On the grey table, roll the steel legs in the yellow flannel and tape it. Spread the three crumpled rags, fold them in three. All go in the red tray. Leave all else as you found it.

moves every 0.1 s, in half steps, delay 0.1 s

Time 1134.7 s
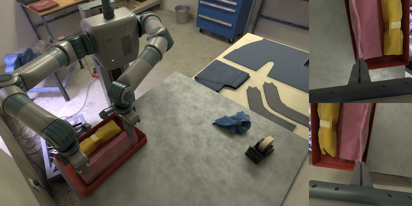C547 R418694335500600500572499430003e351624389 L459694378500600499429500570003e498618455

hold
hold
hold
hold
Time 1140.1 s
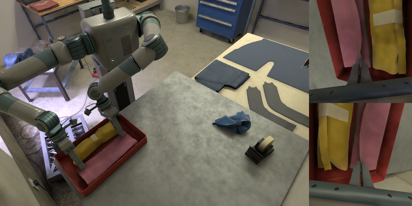C547 R403717350533588467564453438005e307643413 L444717393533589468436546562013e491625453

L499492504
R499492504502500501500 L499492504502500501500
R498494506502500504500 L498492506503500503500
R497492507503500505500 L497494507505500504500
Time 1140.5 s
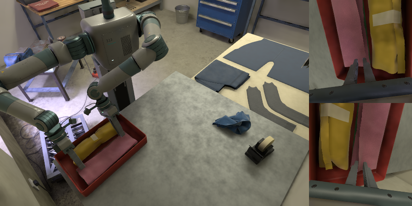C547 R402717351533589468564454438017e306643413 L444717393533589468436546562017e492626453

R497490507503500505500 L494492508503500505500
R495488509506500505503 L494490508505500507503
R494484511505500507500 L495484509505500507500
R494480511507500508500 L495480509507500508500
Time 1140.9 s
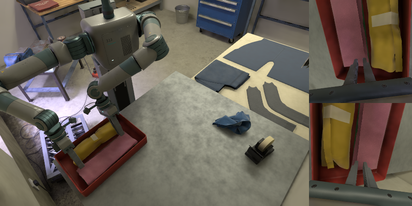C547 R401716351531590470565457437020e307642413 L443716394531590470435543563020e493626453

R494474508508500509500 L495474509508500509500
R496468505511500512500 L495468506511500512500
R497464503513500513500 L498464506513500513500
R502458504515500517500e541474469 L500460503516500515500
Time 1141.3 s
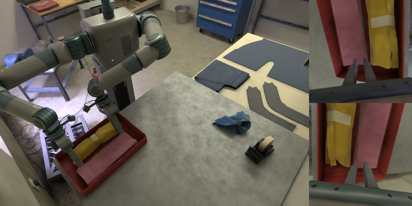C547 R400712352527593474567463435020e309641411 L442712395526593475433537565020e495625453

R506456499515500517500e545468467 L506458499515500517500
R512454497515500517500 L509456495515500517500
R518456491515500517500 L518458491513500516500
R522458489515500517503 L524460489514500514503
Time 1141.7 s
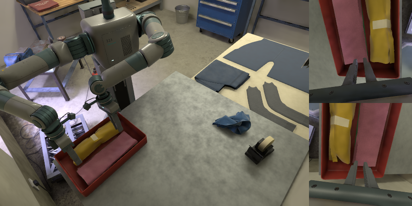C547 R401705352517597483570476432020e317635405 L443705394517597484430523568020e501624454

R527460486514500514500 L527462486514500514500
R531462484513500513500 L531464484513500516500
R530468485511500512500 L530468485510500513500
R524474489508500509500 L524474489508500509500
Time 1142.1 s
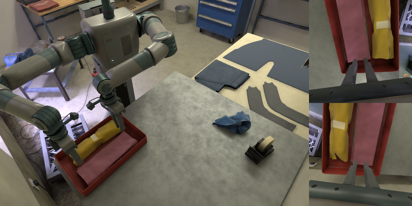C547 R406698349509599492571488431023e328630398 L447699391508599492429512569023e505624455

R515484494505500507500
L506490499503500503500
hold
hold
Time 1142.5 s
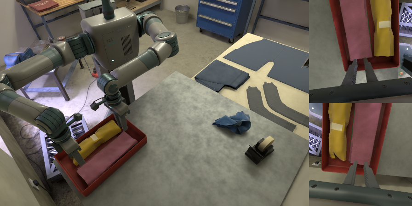C547 R408696347505600495572493431023e332628396 L449696390505600495428507569023e505625455

hold
R509492505 L512496504498504499500
R515486504500498500500 L522490508498508499503
R526478506498496499500 L540484511498514499500
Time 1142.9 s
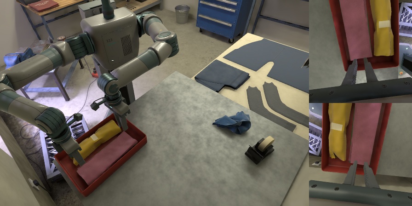C547 R409696347505600495572493431023e332628396 L450696390505600495429507570023e505625455

R536472506497496500503 L554478515500518497500
R542468508497496500500 L563476517500522497500
R545468508497496500500 L566474517500522497503
R544468509498496499500e534480489 L566476517500522497500
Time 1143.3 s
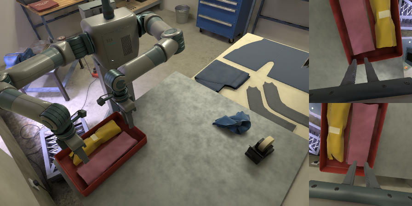C547 R415691348506600494574492433026e337626394 L460692392506600494438509578029e515622459

R547470509497496497500e537478489 L565476519500522497500
R550472512497496497500 L566478520500524497500
R553474514498494499503 L571480521500524497504
R554476515498492499500 L572482522500524497500
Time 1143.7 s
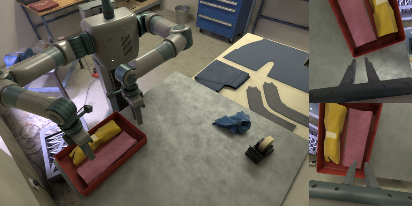C547 R422687349507600493575490434026e341623393 L470689394507600493448510585033e522620462

R556476517496488499500 L574482523501522496503
R559480519494484498500 L574484523501524496500
R562482522494480498500 L575486524499524494500
R566484523494480498500 L577488526499526494500
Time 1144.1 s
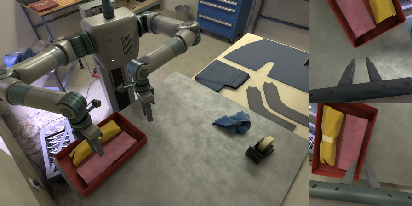C547 R432684351508599491579488440029e347621391 L482687397508599492460510591036e531619467

R568486524493478499504 L580490528501524496504
R571490526491478498500 L580492528501524496500
R573492528491478498504e553488491 L580494528501524496503
R576492527493478497500e555486493 L579496530501526496500
